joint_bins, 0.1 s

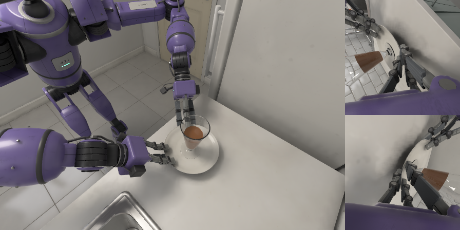R joints 110 64 -92 94 -61 23 -119, 692 21 50, 31 71 -64, 28 57 77, 6. L joints 77 87 -59 114 -106 27 -74, 657 173 49, 58 -50 -64, -50 40 -77, 2. Torso joints 414. Camera 898 -156 595, -44 46 -77, 73 68 -1

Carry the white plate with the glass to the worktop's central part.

124 120 135 113 133 135 119 0 131 123 128 116 141 129 113 1 128
